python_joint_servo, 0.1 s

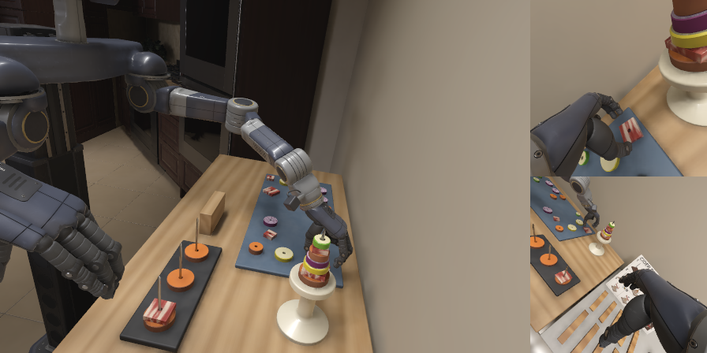R joints 76 82 -42 82 90 -102 -24, 443 -433 273, -1 1 -100, 88 48 0, 96, tips 15 -12 123, 21 106 124, 4 106 125, -13 107 122, -28 104 102. L joints 3 86 -96 42 64 -56 49, 713 23 62, 0 0 -100, -100 0 0, 53, tips 15 -12 125, 24 -81 125, 6 -81 125, -10 -41 66, -21 -39 60. Torso joints 583. Base. Camera 717 -625 542, -24 88 -42, 94 32 12
right.servo_j([1.324, 1.423, -0.736, 1.438, 1.578, -1.787, -0.415])
right.gripper.move(0.096)
right.move_thumb(0.015, -0.012, 0.123)
right.move_index(0.021, 0.106, 0.124)
right.move_middle(0.004, 0.106, 0.125)
right.move_ring(-0.013, 0.107, 0.122)
right.move_little(-0.028, 0.104, 0.102)
left.servo_j([0.050, 1.504, -1.668, 0.735, 1.119, -0.976, 0.857])
left.gripper.move(0.053)
left.move_thumb(0.015, -0.012, 0.125)
left.move_index(0.024, -0.081, 0.125)
left.move_middle(0.006, -0.081, 0.125)
left.move_ring(-0.010, -0.041, 0.066)
left.move_little(-0.021, -0.039, 0.060)
torso.move(0.583)
base.move(0.000, 0.000, 0.000)

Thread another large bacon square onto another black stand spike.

left.servo_j([0.040, 1.472, -1.674, 0.716, 1.096, -0.954, 0.873])
left.gripper.move(0.046)
left.move_thumb(0.015, -0.017, 0.125)
left.move_index(0.024, -0.076, 0.126)
left.move_middle(0.006, -0.076, 0.125)
